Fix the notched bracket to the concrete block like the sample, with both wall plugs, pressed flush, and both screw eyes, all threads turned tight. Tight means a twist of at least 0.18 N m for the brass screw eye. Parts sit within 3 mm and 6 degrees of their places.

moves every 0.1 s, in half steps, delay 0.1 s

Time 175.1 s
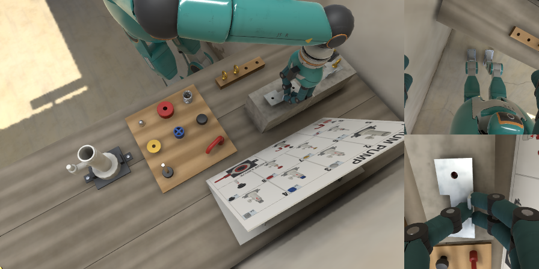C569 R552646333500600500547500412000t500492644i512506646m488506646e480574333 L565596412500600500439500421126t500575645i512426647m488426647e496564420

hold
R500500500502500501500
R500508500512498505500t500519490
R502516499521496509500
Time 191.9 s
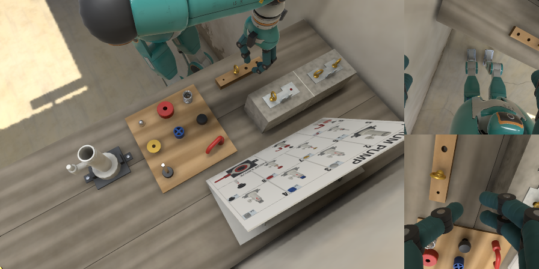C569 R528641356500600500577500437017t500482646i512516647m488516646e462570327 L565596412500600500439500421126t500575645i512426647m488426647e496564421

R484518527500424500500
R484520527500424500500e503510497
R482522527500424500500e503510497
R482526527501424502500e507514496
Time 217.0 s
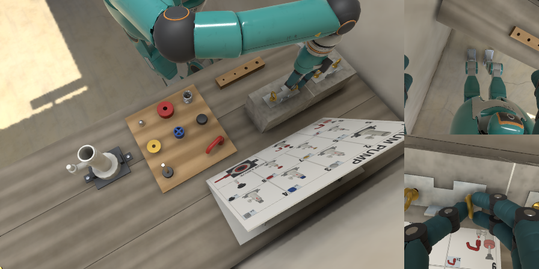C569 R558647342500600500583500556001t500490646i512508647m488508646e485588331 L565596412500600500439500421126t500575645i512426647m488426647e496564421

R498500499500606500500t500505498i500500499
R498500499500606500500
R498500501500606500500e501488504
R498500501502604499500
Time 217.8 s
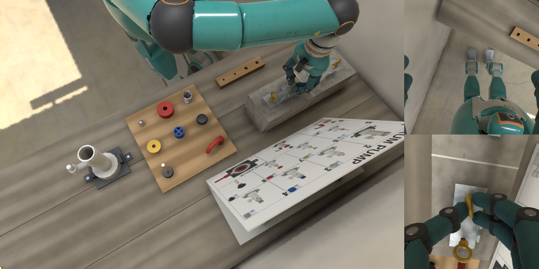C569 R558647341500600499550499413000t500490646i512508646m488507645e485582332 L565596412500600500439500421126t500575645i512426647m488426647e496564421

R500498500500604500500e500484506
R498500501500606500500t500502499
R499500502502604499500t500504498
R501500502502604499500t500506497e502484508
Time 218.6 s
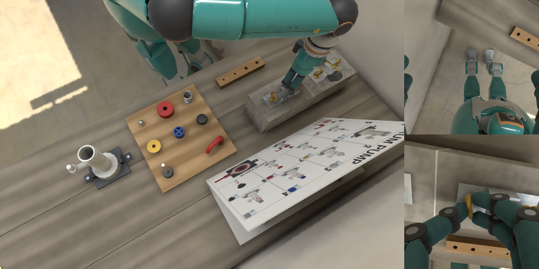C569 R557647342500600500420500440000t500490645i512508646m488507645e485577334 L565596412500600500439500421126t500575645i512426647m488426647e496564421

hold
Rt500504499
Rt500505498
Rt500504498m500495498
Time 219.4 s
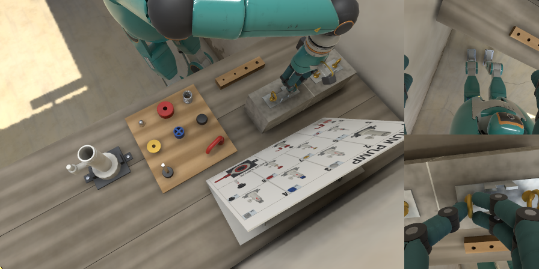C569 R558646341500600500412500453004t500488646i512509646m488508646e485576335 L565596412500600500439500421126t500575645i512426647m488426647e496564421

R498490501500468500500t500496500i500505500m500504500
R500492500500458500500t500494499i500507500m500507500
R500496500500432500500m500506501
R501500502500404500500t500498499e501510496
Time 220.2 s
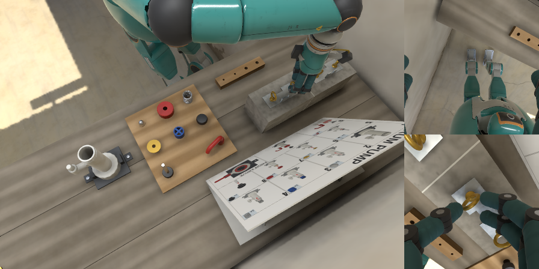C569 R557644341500600500498500400018t500482645i512517646m488517646e484579333 L565596412500600500439500421126t500575645i512426647m488426647e496564421

R500500500500388500500
R500500500500388500500
R500500500500388500500e497508497
R500500500500386500500
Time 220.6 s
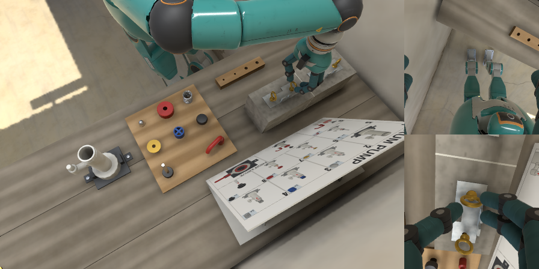C569 R557644341500600500579500439018t500482645i512517646m488517647e484583332 L565596412500600500439500421126t500575645i512426647m488426647e496564421

R501500502500386500500
R500502500500388500500e499512496
R500500500500388500500
R500498500499388498500
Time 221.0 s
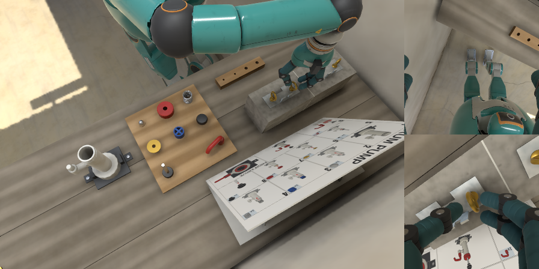C569 R558644341500600500598500518018t500482645i512517646m488517647e484585331 L565596412500600500439500421126t500575645i512426647m488426647e496564421

R500502500500386500500e499506498
R500500500500388500500
R501498502500388500500
R500500500500388500500
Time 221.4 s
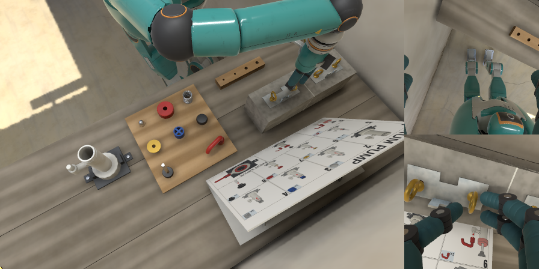C569 R557644341500600500561500579018t500482645i512517646m488517647e484586331 L565596412500600500439500421126t500575645i512426647m488426647e496564421

R500500500500388500500e499508498
R500502500500388500500
R500500500499388498500
R500500500499388498500e499506498
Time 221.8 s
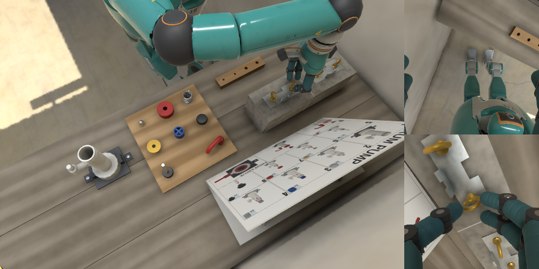C569 R557644341500600500482500598018t500482645i512517646m488517647e485589330 L565596412500600500439500421126t500575645i512426647m488426647e496564421

R500500500500386500500
R500500500500386500500
R500502500500388500500e498504499
R500502500499394498500
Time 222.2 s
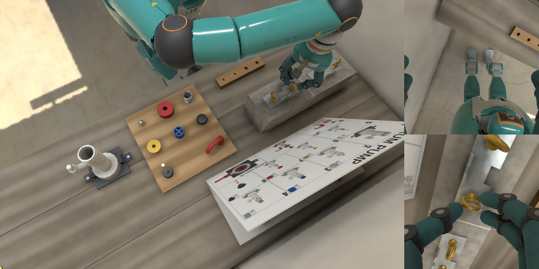C569 R557644342500600500415500553018t500482645i512517646m488517647e485591330 L565596412500600500439500421126t500575645i512426647m488426647e496564421

R500510500499418498500
R498518501500446500500
R500514500500474500500
hold
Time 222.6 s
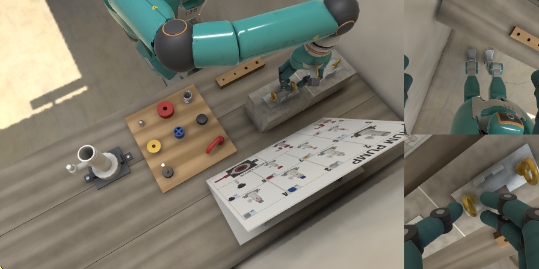C569 R557647342500600500400500502018t500482645i512517646m488517647e485593329 L565596412500600500439500421126t500575645i512426647m488426647e496564421

hold
hold
Rt500509500i500493500m500490498
hold
Ri500492500m500490498
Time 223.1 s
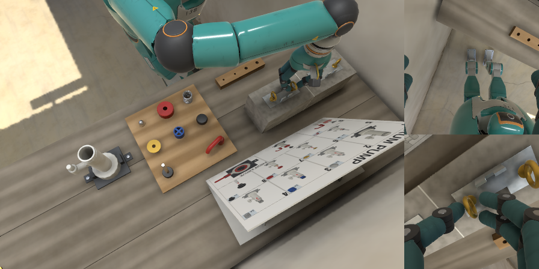C569 R557647342500600500400500501011t500486645i512514647m488513646e485593329 L565596412500600500439500421126t500575645i512426647m488426647e496564421

Rt500507500m500490498
Rt500509499m500490498
Rt500510498m500489497
Rt500510496m500487495
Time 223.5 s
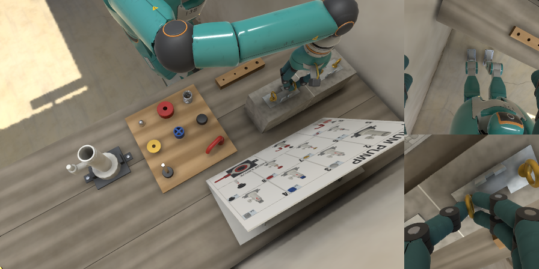C569 R557647342500600500400500501001t500491647i512508647m488508646e485593329 L565596412500600500439500421126t500575645i512426647m488426647e496564421

Rt500509494m500486493
Rt500507494
hold
hold
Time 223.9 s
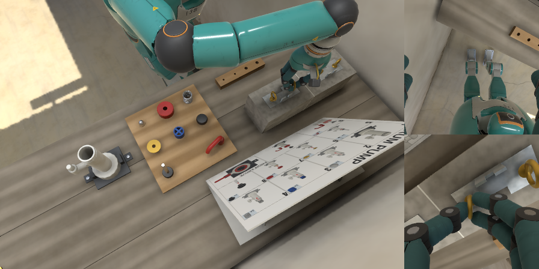C569 R557647342500600500400500501000t500491645i512509647m488506645e485593329 L565596412500600500439500421126t500575645i512426647m488426647e496564421

hold
R502498499498542501500
R502498499498586501500e499490502
R502498499500604500500
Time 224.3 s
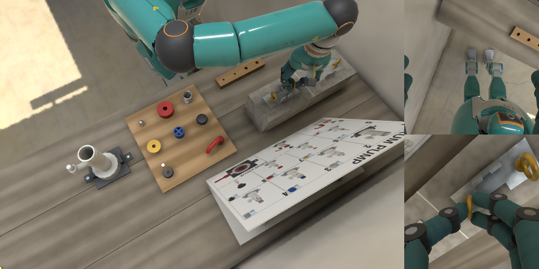C569 R557648342499600499402499521000t500491645i512509647m488505645e485593329 L565596412500600500439500421126t500575645i512426647m488426647e496564421

R502498499500606500500
R502498499500608500500e499490502
R501498498500606500500
R499498498500606500500
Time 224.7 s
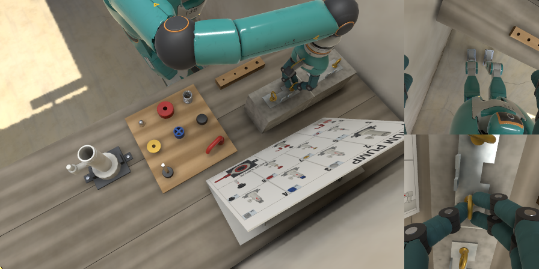C569 R558648342500600500445500584000t500491645i512509647m488505645e485592330 L565596412500600500439500421126t500575645i512426647m488426647e496564421

R499498498500606500500e498490501
R499498498498606501500
R499498498498606501500
R499498498500606500500e496490501
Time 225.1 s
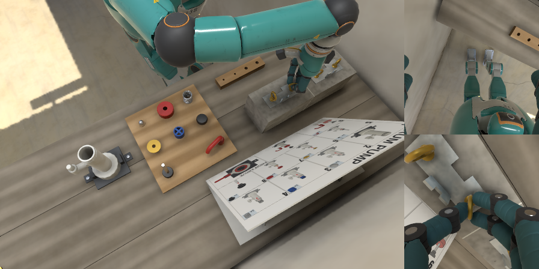C569 R558648342500600500519501598000t500491645i512509647m488505645e485590330 L565596412500600500439500421126t500575645i512426647m488426647e496564421

R499498498500606500500
R499498498500606500500
R498498499500606500500e499488502
R498498499500608500500
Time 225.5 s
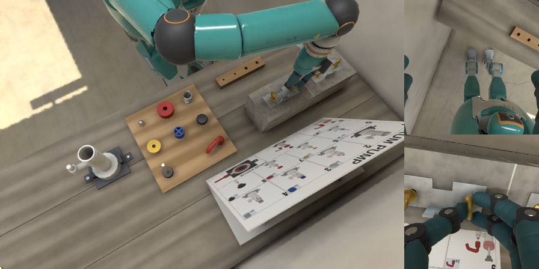C569 R558648342500600500582500557000t500491645i512509647m488505645e485589331 L565596412500600500439500421126t500575645i512426647m488426647e496564421

R498498499501606502500
R498498499501604502500e501488504
R498498501500606500500
R498498501500606500500
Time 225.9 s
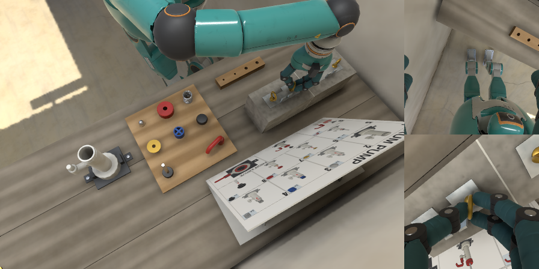C569 R558648341500600499599500483000t500491645i512509647m488505645e485586331 L565596412500600500439500421126t500575645i512426647m488426647e496564421

R498498501500606500500e499486504
R498498501500604500500
R498498501500604500500
R498498501502604499500t500501501i500498499m500499499e499484504
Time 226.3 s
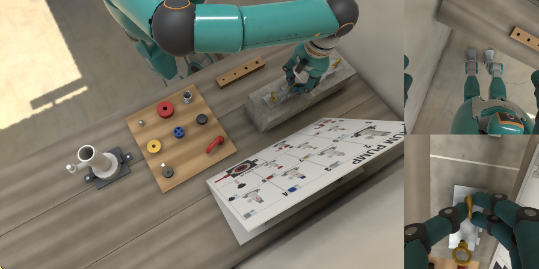C569 R558648341500600499558500418000t500491645i512509647m488505645e485584332 L565596412500600500439500421126t500575645i512426647m488426647e496564421

R498498501500604500500t500501502i500497499m500498499
R499498502500604500500t500502502m500497498
R501500502500606500500t500504500i500499500m500494497
R501500502500604500500t500505498i500501500m500491496e504486507
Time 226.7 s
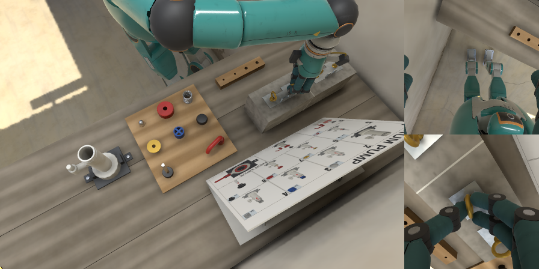C569 R557648341500600500484500401000t500490647i512507646m488507645e485581333 L565596412500600500439500421126t500575645i512426647m488426647e496564421

R501500502500604500500t500505496m500488495
R501500502500604500500
R502498499500598500500e502486508
R502498499499562498500t500501500i500500501m500499500
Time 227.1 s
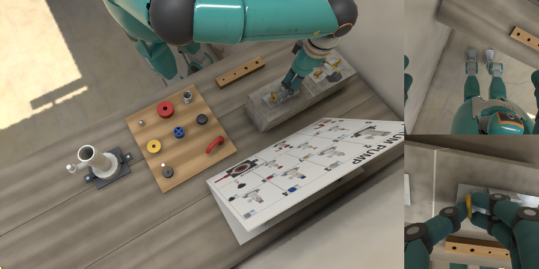C569 R557648341499600500420499440000t500490646i512508646m488505644e485579334 L565596412500600500439500421126t500575645i512426647m488426647e496564421

R502498499499524498500t500502499i500501501m500498500
R502498499i500500501m500497499
Rt500504498m500495498
Rt500503498i500499500m500495498
R502496499t500501499i500500499m500498499
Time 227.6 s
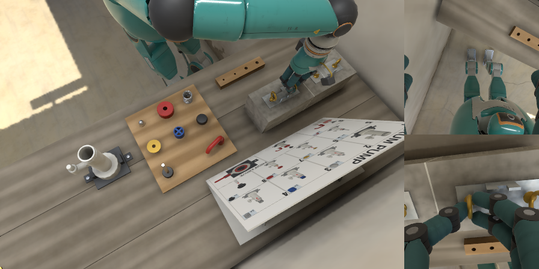C569 R557648342500600500410500456001t500490646i512509647m488507645e485577335 L565596412500600500439500421126t500575645i512426647m488426647e496564421

R502494499500498500500t500499500m500501500
R502490499500488500500t500498500i500503500m500502500
R500490500500478500500t500497500i500504500m500503500
R498490501500468500500t500495500i500505500m500504500
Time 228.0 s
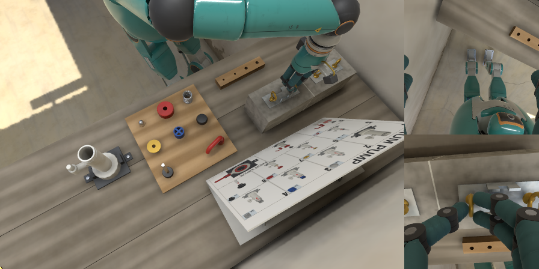C569 R558646342500600500413500451004t500488646i512510647m488509646e485577335 L565596412500600500439500421126t500575645i512426647m488426647e495564421

R498492501500458500500t500496500i500504500m500504500
R500496500500432500500t500498500m500504501
R500500500500406500500e503508497
R502500499500394500500
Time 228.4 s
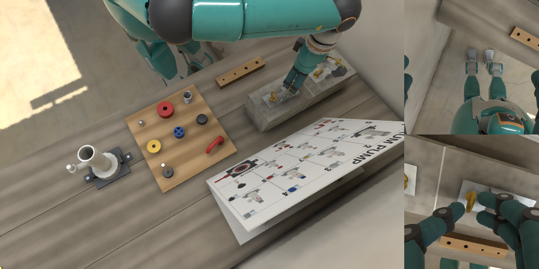C569 R558645342500600500440500420013t500484646i512515647m488513646e485578334 L565596412500600500439500421126t500575645i512426647m488426647e495564421

R501500502500390500500
R501500502500390500500e501512496
R500502500500390500500
R501500502500390500500
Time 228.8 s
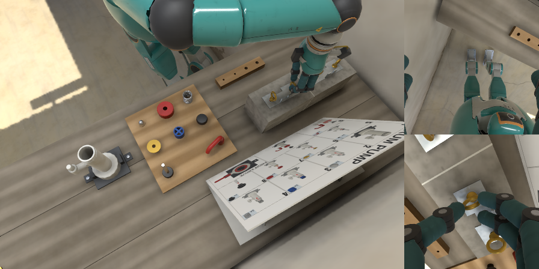C569 R558645342500600500517500401013t500484646i512515647m488514647e485581333 L565596412500600500439500421126t500575645i512426647m488426647e496564421

R500500500500392500500e499510496
R501500502500390500500
R502498501500390500500
R501502502500390500500e501510498
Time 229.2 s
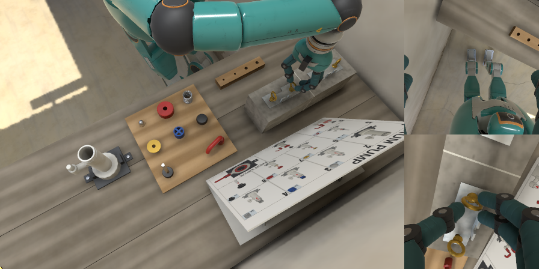C569 R558645342500600500583500445013t500484646i512515647m488514647e485583332 L565596412500600500439500421126t500575645i512426647m488426647e496564421

R500502500500390500500
R500498500500390500500
R501500502500390500500e501510498
R501500502500392500500
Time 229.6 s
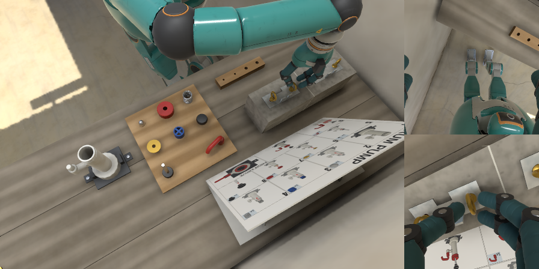C569 R558645342500600500597500523013t500484646i512515647m488514647e485586331 L565596412500600500439500421126t500575645i512426647m488426647e496564421

R502500499500390500500
R502500499500390500500e502508499
R501502502500390500500
R501500502500390500500
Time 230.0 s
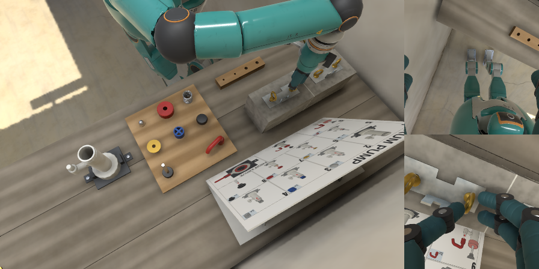C569 R558645342500600500550500586013t500484646i512515647m488514647e486588331 L565596412500600500439500421126t500575645i512426647m488426647e496564421

R501500502500390500500e502506499
R501500502500390500500
R501500502500390500500t500501499
R502502501500390500500e500504500
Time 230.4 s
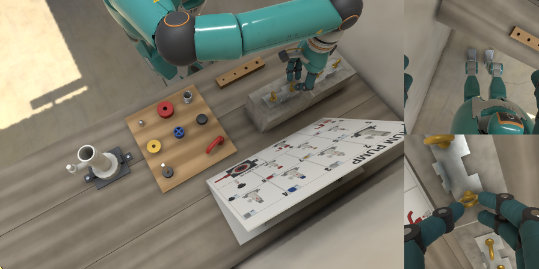C569 R558645343500600500472500596014t500483646i512515647m488514647e486590331 L565596412500600500439500421126t500575645i512426647m488426647e496564421

R502504501500396500500
R501516502500420500500
R500528500500448500500
R500522500500474500500
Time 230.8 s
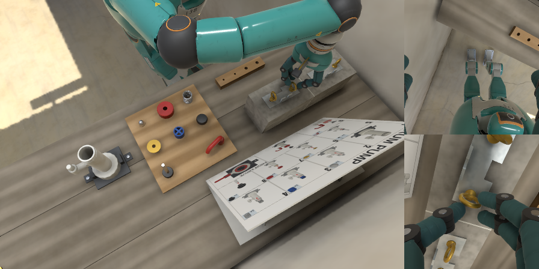C569 R558647343499600500418500558013t500485645i512515647m488514647e486592330 L565596412500600500439500421126t500575645i512426647m488426647e496564421

hold
R500500500
hold
Rt500503500i500495499m500496500
Rt500504500i500494499m500495500
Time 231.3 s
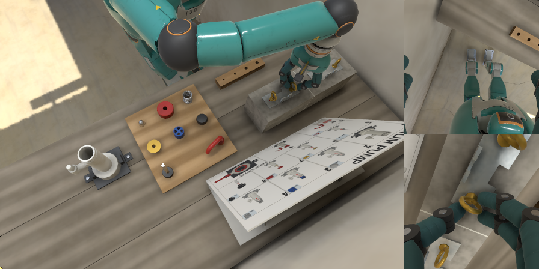C569 R558649343499600499414500552013t500485645i512515647m488514647e486594330 L565596412500600500439500421126t500575645i512426647m488426647e496564421

Ri500494500m500495500
Rt500504500i500495500m500495500
Rt500504500i500495500m500495500
Rt500504501i500495500m500495500
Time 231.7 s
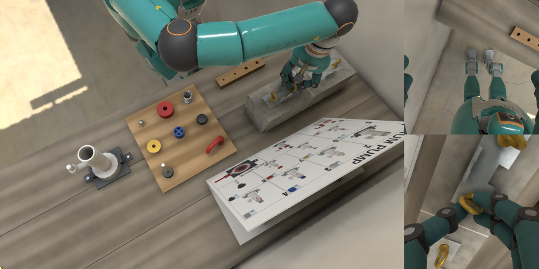C569 R558649343499600499414500552001t500489645i512508647m488508647e486594330 L565596412500600500439500421126t500575645i512426647m488426647e496564421

R500500500500506500500t500504501i500497500m500497500
R501500498502544499500t500501499i500498499m500498499
R503500495501584498500t500507497i500494498m500494498e498494499
R503500495502604499500t500511494i500491496m500491496
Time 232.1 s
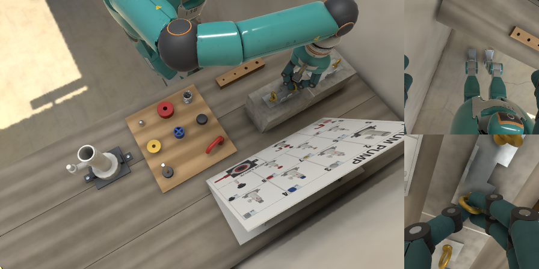C569 R559649343500600500422500563000t500492646i512505647m488504647e486594330 L565596412500600500439500421126t500575645i512426647m488426647e496564421

R502500493500608500500t500507497i500494498m500495498
R500500494500608500500e501490502
R500500494500604500500
R501500496500584500500
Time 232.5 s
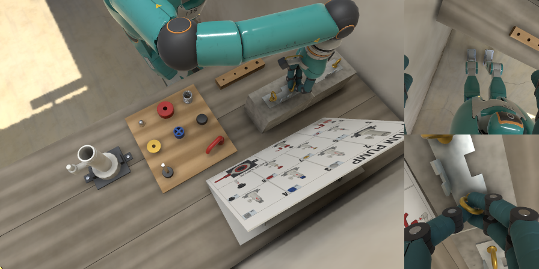C569 R559649342500600500489500599000t500494645i512504647m488502646e486592330 L565596412500600500439500421126t500575645i512426647m488426647e496564421

R499500496500562500500
R499500496500552500500t500508497i500493497m500495498
R499500496500552500500t500509496i500492496m500494497e498492501
R499500496500552500500t500510495i500491495m500493496
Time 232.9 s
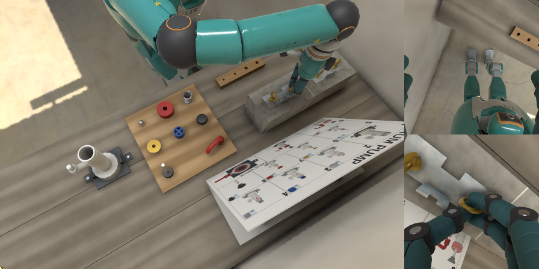C569 R559649341500600500539500592000t500495645i512504647m488502646e486592330 L565596412500600500439500421126t500575645i512426647m488426647e496564421

R499500496499548498500
R499500498499532498500t500512494i500489495m500492496
Rt500513493i500488495m500490495
Ri500489495
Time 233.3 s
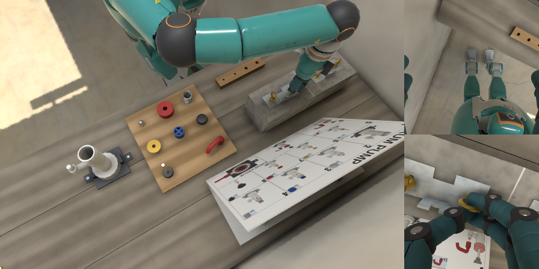C569 R559649340500600500565500576000t500496644i512503646m488502645e486591330 L565596412500600500439500421126t500575645i512426647m488426647e496564421

hold
R500500500500500500500
R500500500500490500500t500506496i500495497m500497498
R500500500500478500500t500495499i500506499m500507500
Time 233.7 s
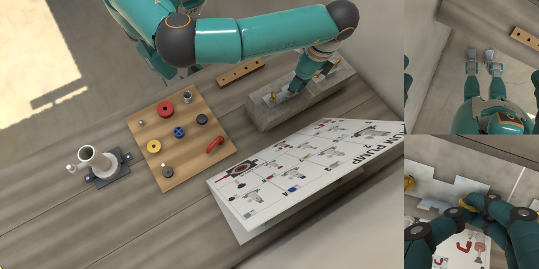C569 R559649340500600500564500577000t500496644i512503646m488501645e485591330 L565596412500600500439500421126t500575645i512426647m488426647e496564421

R500500500500476500500t500487501i500513501m500515501
R501498502500478500500t500486502i500514502
R501498502500484500500t500487502i500515502
R500500500500488500500t500490502i500510501
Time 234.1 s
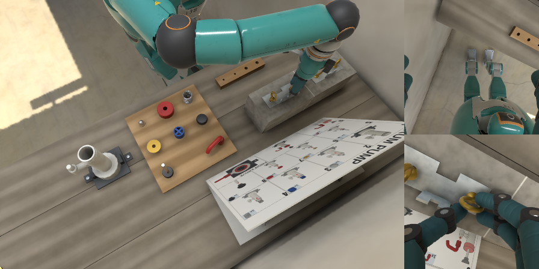C569 R559649341500600500550499587011t500486644i512514646m488514646e486591330 L565596412500600500439500421126t500575645i512426647m488426647e496564421

R499502498500490500500i500502500
R499502496500490500500t500492502i500498500m500501500
R497500497500486500500e496494499
R497496497500480500500
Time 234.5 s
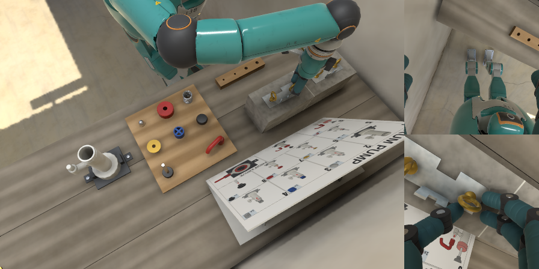C569 R559649341501600501543499590018t500482645i512518647m488516646e486591330 L565596412500600500439500421126t500575645i512426647m488426647e496564421

R498490499498474501500t500493502
R498484499500470500500
R498476501500468500500
R498474501500464500500t500501500
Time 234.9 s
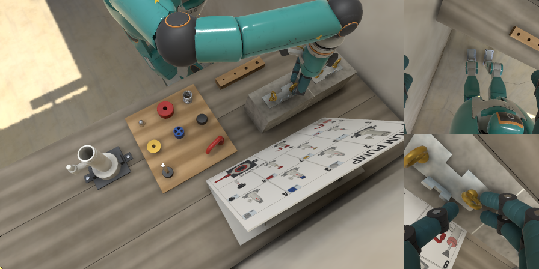C569 R559646341500600501524499597024t500476646i512517647m488517646e486590331 L565596412500600500439500421126t500575645i512426647m488426647e496564421

R489476497500448500500t500505499
R476482488500430500500t500506499e481492489
R469486483499416498500e471492483
R469490483499410498500e471498483
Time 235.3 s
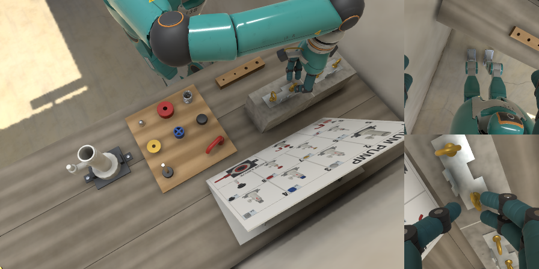C569 R556641340500600501481500598019t500481646i512517647m488517646e483589329 L565596412500600500439500421126t500575645i512426647m488426647e496564421

R467496484500408500500e471504483
R467498484498408501500e469504483
R467504484498408501500e469508483
R469504483499408498500e469508483
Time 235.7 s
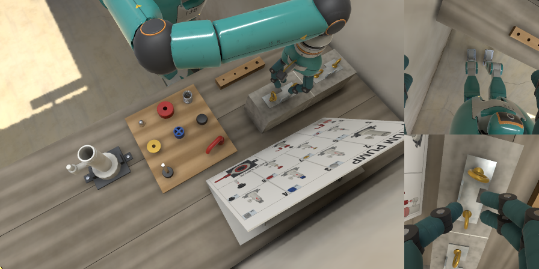C569 R549640336500600500423500564018t500482646i512517647m488517646e477589326 L565596412500600500439500421126t500575645i512426647m488426647e496564421

R469510485500414500500e467512484
R472514487500422500500e472510487
R483514492500452500500
R495514497500482500500
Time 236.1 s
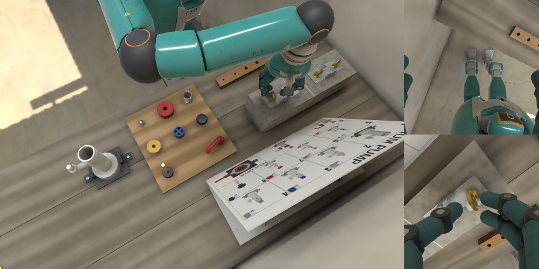C569 R542643333500600500400500510018t500482646i512517647m488517646e470591322 L565596412500600500439500421126t500575645i512426647m488426647e496564421

R500516500
R500516500
R500510500
hold
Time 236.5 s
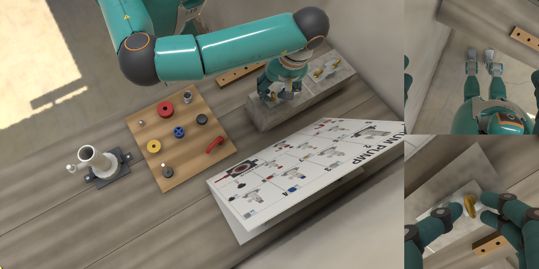C569 R542646333500600500400500506018t500482646i512517647m488517646e469592322 L565596412500600500439500421126t500575645i512426647m488426647e496564421

hold
Rt500509500i500492501m500493501
Rm500490499
Ri500492500m500490498
Rt500505499m500492497
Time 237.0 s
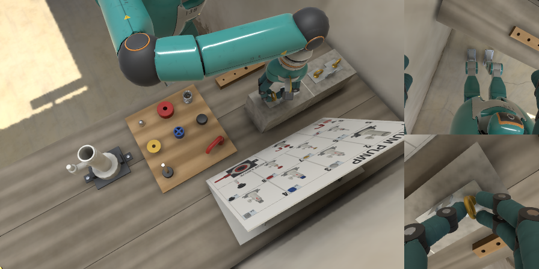C569 R542646333500600500400500506006t500488646i512511648m488511647e469593322 L565596412500600500439500421126t500575645i512426647m488426647e496564421

Rt500507498i500498499m500487494
Rt500508497m500486493
Rt500509497m500486494
Rm500487494
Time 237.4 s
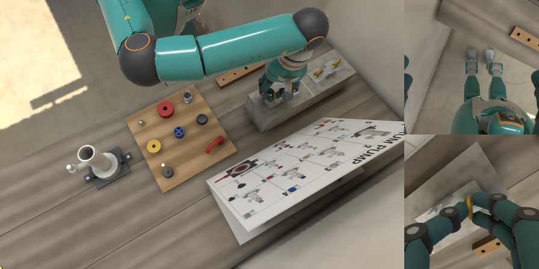C569 R542646333500600500400500506000t500491646i512509647m488506645e469593322 L565596412500600500439500421126t500575645i512426647m488426647e496564421

Rt500509496m500487494
Ri500498499
hold
hold
